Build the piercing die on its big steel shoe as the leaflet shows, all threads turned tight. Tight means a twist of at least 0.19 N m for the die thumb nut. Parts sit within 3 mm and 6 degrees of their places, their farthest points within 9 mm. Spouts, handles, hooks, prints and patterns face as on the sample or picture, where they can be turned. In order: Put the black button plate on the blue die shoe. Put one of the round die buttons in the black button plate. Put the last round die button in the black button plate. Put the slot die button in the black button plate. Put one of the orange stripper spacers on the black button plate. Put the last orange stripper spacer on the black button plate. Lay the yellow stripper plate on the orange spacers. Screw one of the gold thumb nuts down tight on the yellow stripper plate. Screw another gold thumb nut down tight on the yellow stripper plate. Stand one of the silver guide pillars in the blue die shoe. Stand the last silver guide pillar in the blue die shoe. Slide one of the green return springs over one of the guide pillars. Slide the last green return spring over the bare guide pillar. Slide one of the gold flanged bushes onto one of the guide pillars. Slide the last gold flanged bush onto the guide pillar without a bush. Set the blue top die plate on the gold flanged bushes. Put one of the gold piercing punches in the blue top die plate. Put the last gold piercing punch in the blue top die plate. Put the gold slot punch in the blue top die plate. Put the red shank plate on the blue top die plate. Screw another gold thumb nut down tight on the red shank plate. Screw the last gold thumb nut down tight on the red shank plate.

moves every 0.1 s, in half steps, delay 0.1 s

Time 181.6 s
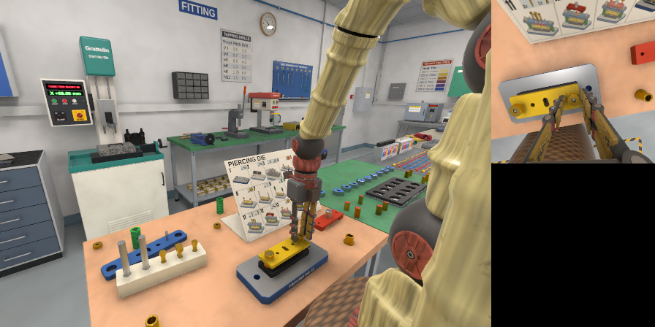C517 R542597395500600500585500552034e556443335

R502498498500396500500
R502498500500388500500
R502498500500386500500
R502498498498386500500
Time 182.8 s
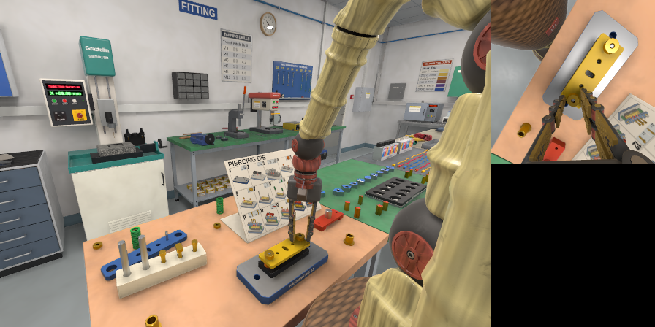C517 R542597395501600500402501519034e556443335

R502496498500384500500
R502498498498384500500
R500498500498386500500
R500498500498386500500
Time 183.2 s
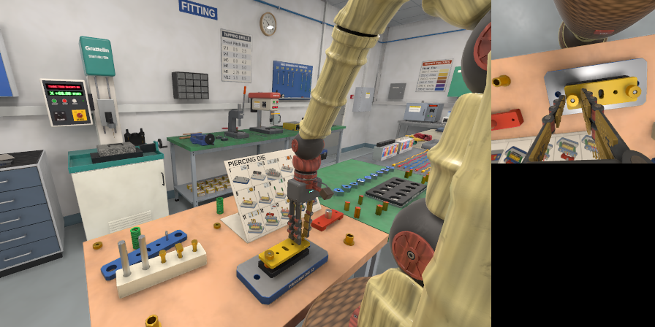C517 R542597394501600500420501440034e556443335

R502498500500386500500
R502496498500386502500
R502496498500386502500
R502496500500386500500
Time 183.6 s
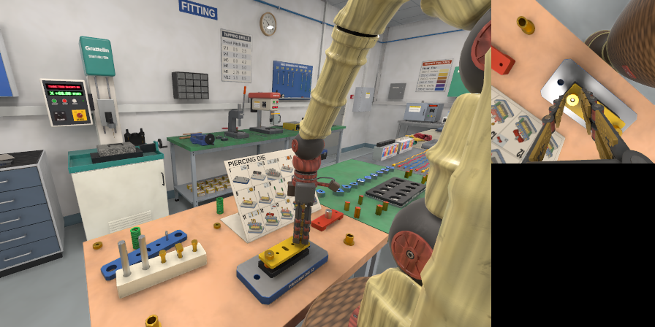C517 R542597394500600500490500400034e556442335

R502498500500386498500
R500498498498386500500
R500498498498386500500
R502498500500386500500
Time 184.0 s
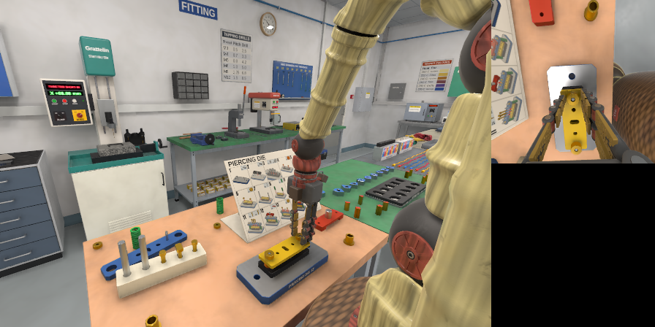C517 R542597395501600500567499426034e556442336

R502498498500388500500
R502496498500404500500
R502496498500424500500
R502496498500456500500
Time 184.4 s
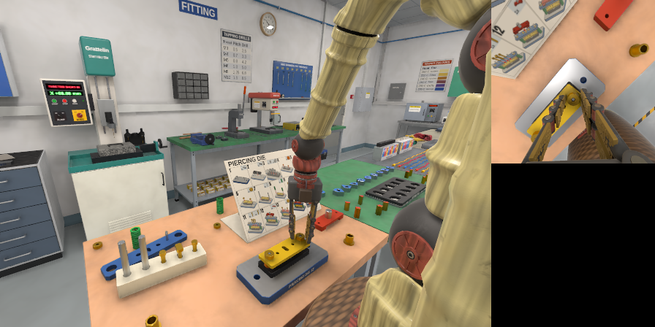C517 R542597395501600500600499491034e556442335

R502498498
hold
R500498500500502500466
hold
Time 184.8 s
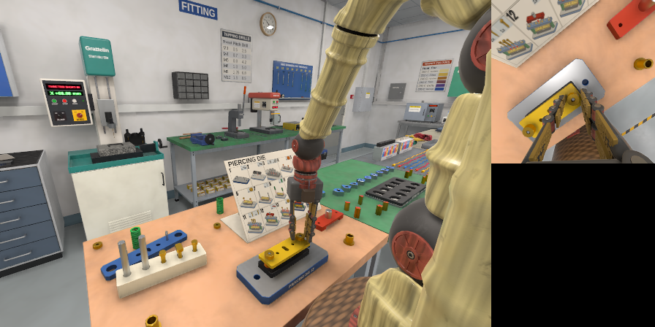C517 R542597395501600500600499503034e556442335

hold
hold
hold
hold
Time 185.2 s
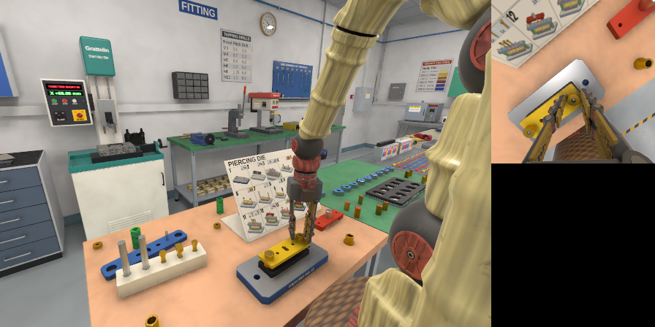C517 R542597395501600500600499503030e556442336

hold
hold
hold
hold
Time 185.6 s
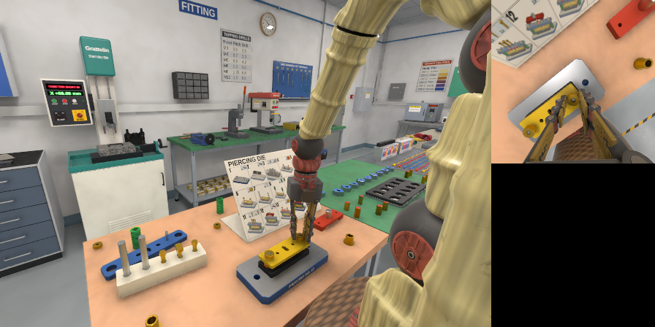C517 R542597395501600500600499503026e556442336

hold
hold
R502498498500526502500
R502498498500558502500
R502498498500586500500
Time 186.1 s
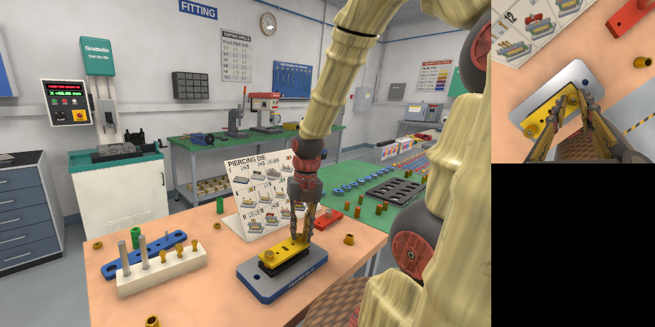C517 R542597395501600500600499496025e556442336

R502498498502604500500
R502498498502612500500
R502498498502614500500
R502498496502614500500
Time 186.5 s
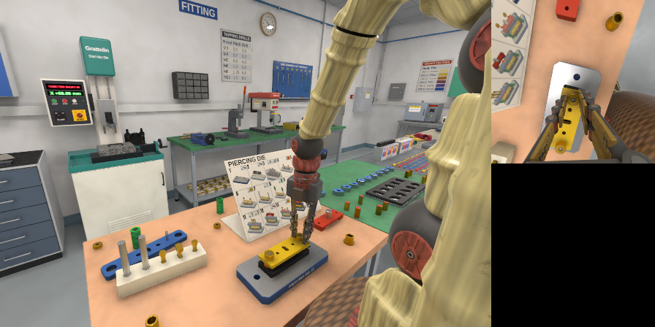C517 R542597395501600500574499432025e556442336

R502498496502614500500
R502498496502614500500
R502498496502614500500
R502498496504614500500
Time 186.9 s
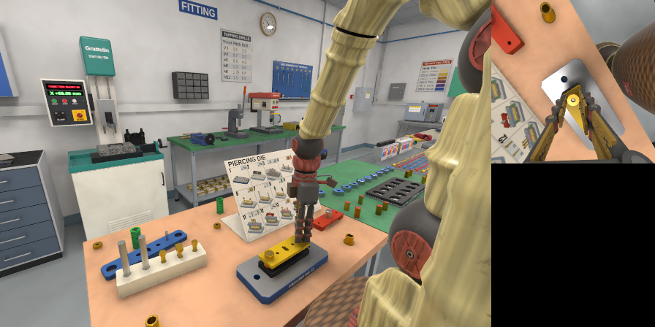C517 R542597395501600499500499400025e556443336

R500498496504614498500
R500498496502614498500
R500498496502614498500
R500498496504614498500
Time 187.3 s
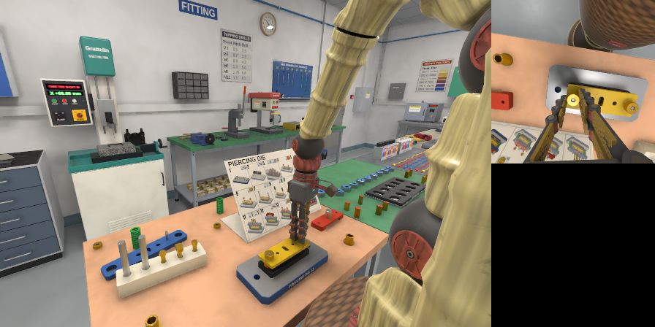C517 R542597395500600499426499432025e556443336

R500498496502614498500
R500498496502614498500
R500498496502614498500
R500498496502614498500
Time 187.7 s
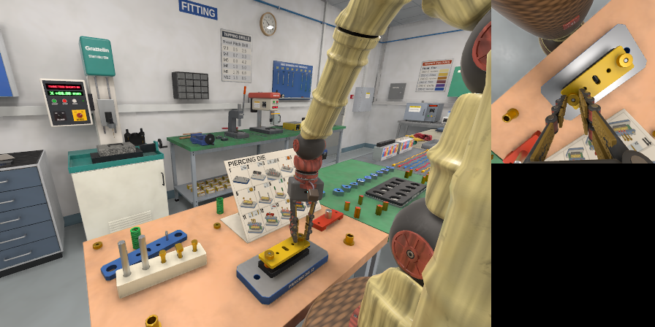C517 R542597395500600500400500509025e556443336

R500498496500614498500
R500498496500614498500
R500498498500614498500
R500498498500614498500
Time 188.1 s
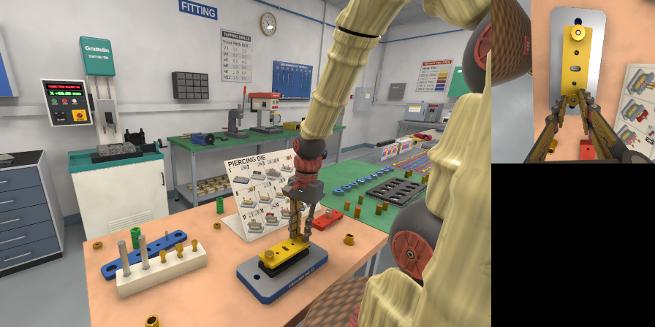C517 R542597395500600500439500579025e556443335

R500498498500614498500
R500498498500614500500
R500498498500614500500
R500498498500614500500
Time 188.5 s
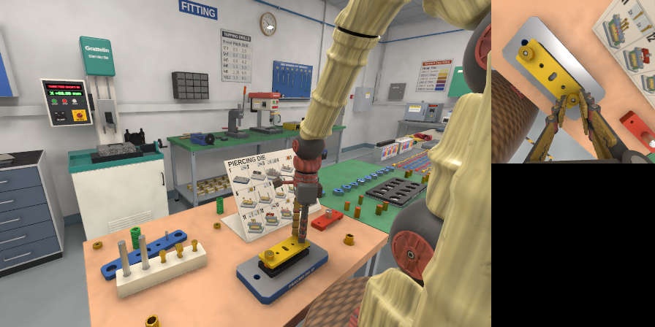C517 R542597395500600500517500599025e556443335

R500498498500612500500
R500498498500596500500
R500498498502574500510
R500498498502542500508
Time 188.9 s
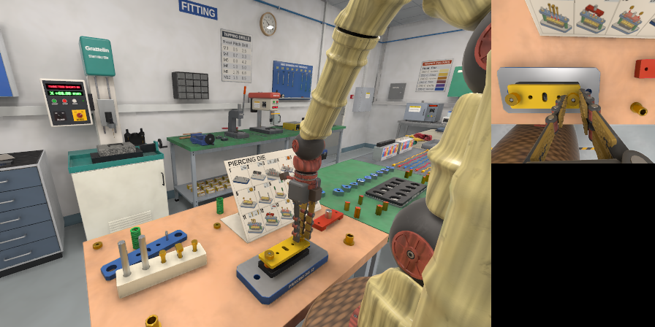C517 R542597395500600500581500558025e556443335

R500498498500516500500
hold
hold
R502496498
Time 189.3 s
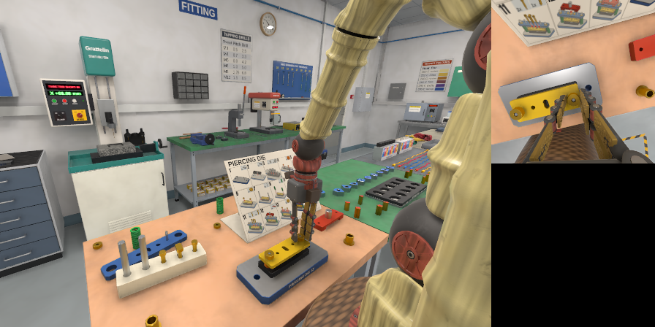C517 R542597395500600500591500542033e556443335

hold
hold
hold
R502498500500472500500
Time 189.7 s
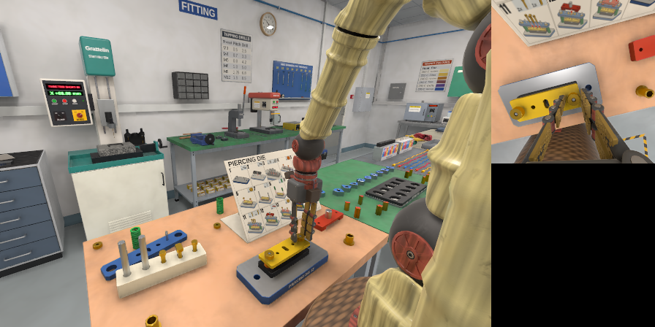C517 R542597395500600500591500542033e556443335

R502498500500442500500
R502498498500414500500
R502496498500396500500
R500496498500388500500
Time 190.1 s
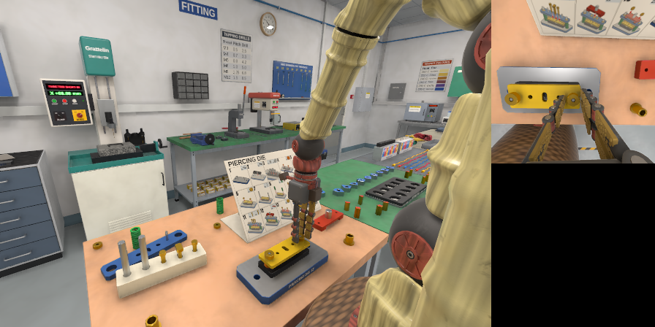C517 R542597395500600500570500572033e556443335

R500496498498386500500
R502498498498386500500
R502498500500386500500
R502498498500386500500
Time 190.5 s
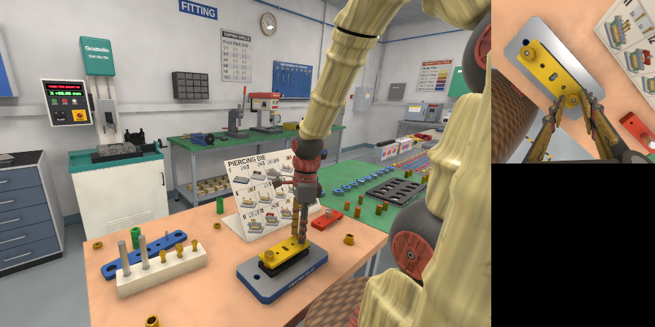C517 R542597395501600500495500600033e556443335

R502498498498384500500
R502498498498384500500
R502496500498386500500
R502496498500386500500
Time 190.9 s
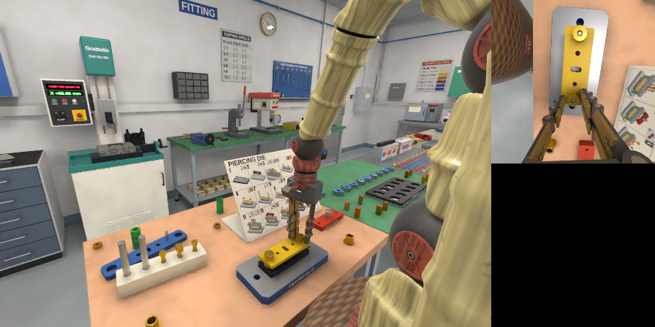C517 R542597395501600500423501563033e556443336

R502498498500386500500
R502498498500386500500
R502496500498386500500
R502496500498386500500
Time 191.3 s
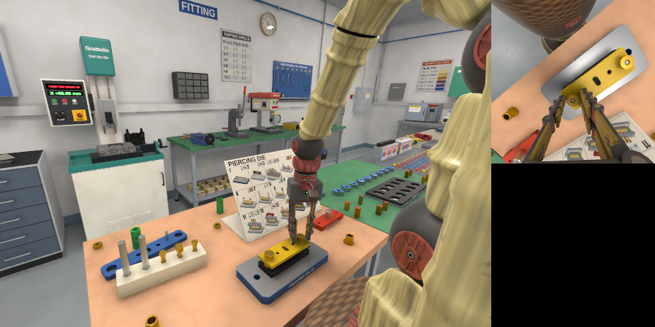C517 R542597394501600500401501486033e556443335

R502498500498386500500
R502498498500386500500
R500498498500386500500
R500496498500386500500
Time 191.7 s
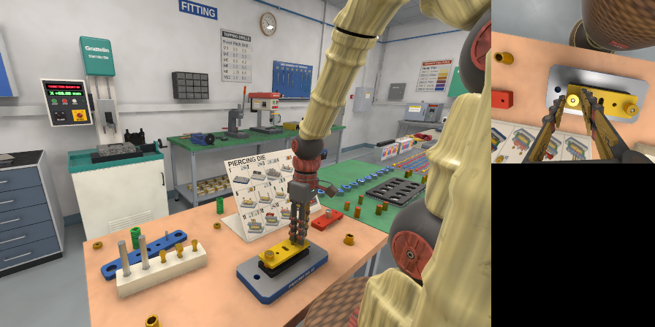C517 R542597395501600500443500417033e556443336

R502496500498386500500
R502496500498384500500
R502498500500384500500
R502498498500386500500
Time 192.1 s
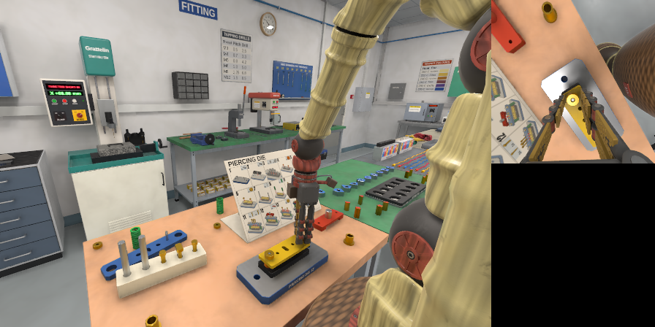C517 R542597395501600500523499403033e556443336

R502498498500386500500
R500498498498386500500
R500498498498390500500
R500496498498404500500
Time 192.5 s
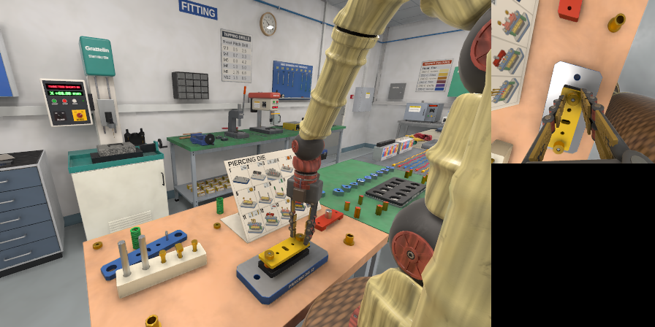C517 R542597395501600500587499452033e556442336

R502496498500424502500
R502498498500458502500
R502498498500486500500
hold
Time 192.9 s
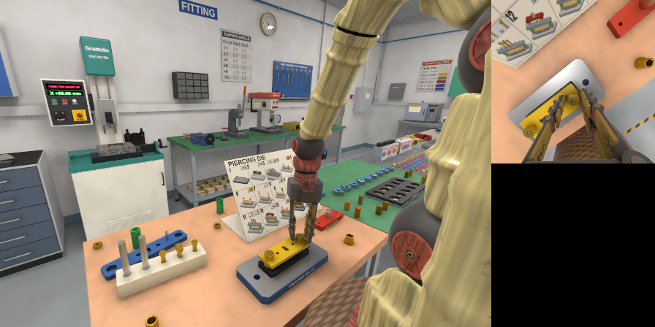C517 R542597395500600500600500504033e556442336

R502496500500500500466
hold
hold
hold
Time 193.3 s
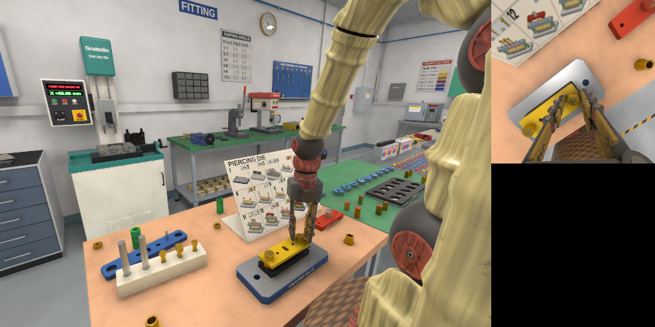C517 R542597395501600500600499505034e556442336

hold
hold
hold
hold
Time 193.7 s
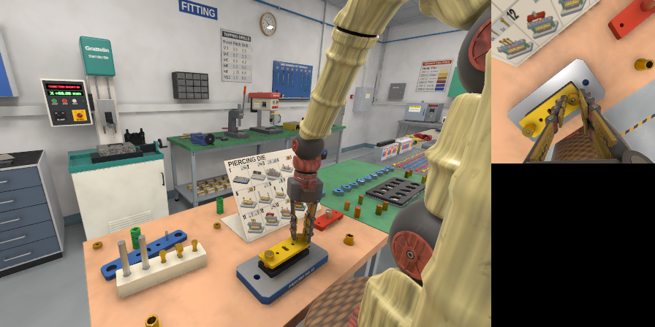C517 R542597395501600500600499505026e556442336

hold
hold
R502498498500526500500
R502498498502558500500
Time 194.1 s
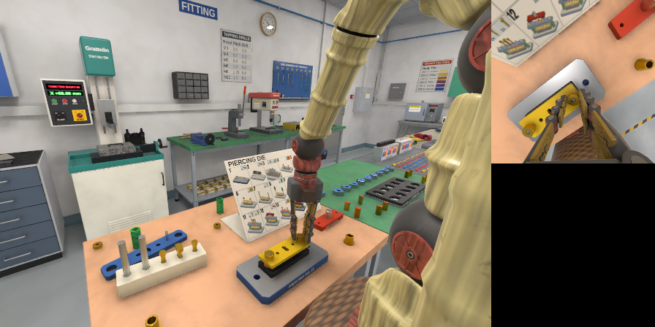C517 R542597395501600500600499505025e556442336

R502498498502586500500
R502498498502602500500
R502498498502612500500
R502498498502614500500
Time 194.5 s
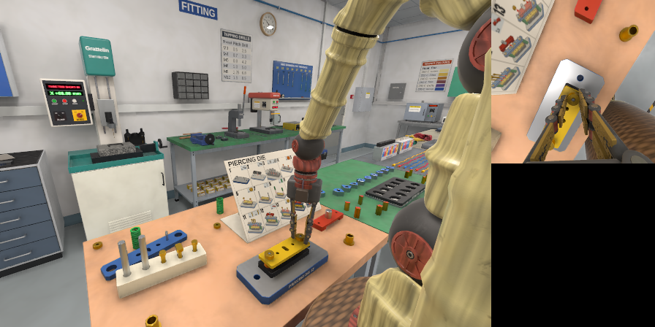C517 R542597395501600500587500451025e556442336

R502498498502614500500
R502498498502614500500
R502498498502614500500
R502498496502614500500
